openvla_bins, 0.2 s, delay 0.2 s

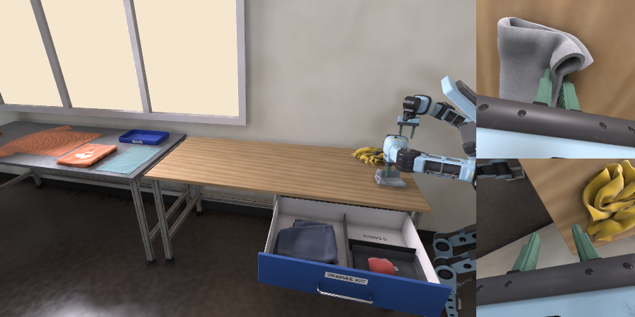R 1034 -139 1687, 8 91 41, -86 -15 49, 50. L 879 99 1617, -3 96 27, 25 -25 93, 11. Base. Camera 1031, -3 -90 -44

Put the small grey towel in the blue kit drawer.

128 128 128 128 128 128 115 126 120 117 130 128 127 15 128 128 128
